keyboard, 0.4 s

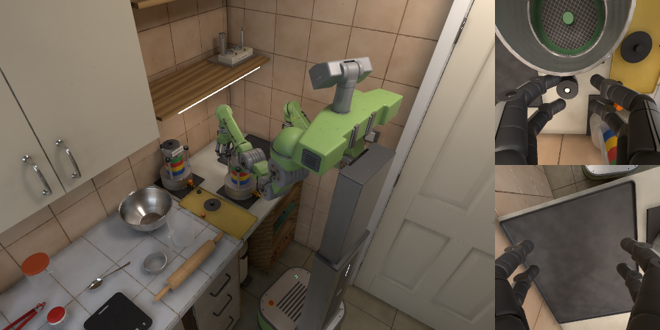R 236 1031 1419, 0 100 0, -76 0 -65, 105, tips 19 -61 146, 18 61 146, -18 61 147, -18 -61 147. L -114 986 1297, 0 100 1, -59 1 -81, 35, tips 18 23 146, 18 -28 148, -18 -23 147, -18 23 146. Base. Camera 1221, 0 63 77, 100 0 0

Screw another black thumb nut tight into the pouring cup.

R> a1 L> a2 w14 q17 x4 index 0 1 -1 middle 0 1 0
